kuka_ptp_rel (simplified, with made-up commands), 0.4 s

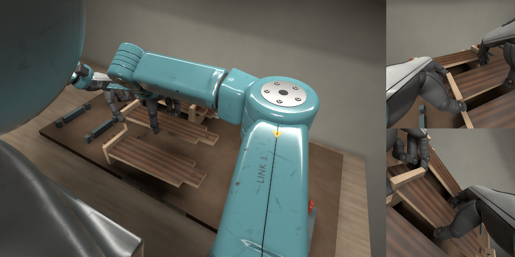R joints 104 -2 -94 90 59 -94 86, 489 67 134, 0 -17 -99, 100 5 0, 58, tips 19 6 125, 21 79 126, 4 79 127. L joints 112 69 -117 123 64 -29 82, 487 185 122, 0 -61 -80, -100 0 0, 46, tips 16 -4 124, 16 -84 125, 7 -45 62. Torso joints 297. Camera 67 -211 547, 69 32 -65, 48 -87 8

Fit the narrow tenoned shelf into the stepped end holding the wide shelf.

R: PTP_REL {A1 -0.38, A2 0.60, A3 0.06, A4 0.63, A5 -0.38, A6 0.64, A7 0.59}
R: GRIP(58.6)
R: SET_thumb({thumb_x 0.1, thumb_y -31.9, thumb_z 3.9})
R: SET_index({index_x 0.8, index_y 21.8, index_z 3.9})
R: SET_middle({middle_x -0.4, middle_y 12.9, middle_z 2.4})
L: PTP_REL {A1 0.00, A2 0.01, A3 -0.01, A4 -0.03, A5 0.05, A6 0.02, A7 -0.05}
L: GRIP(30.9)
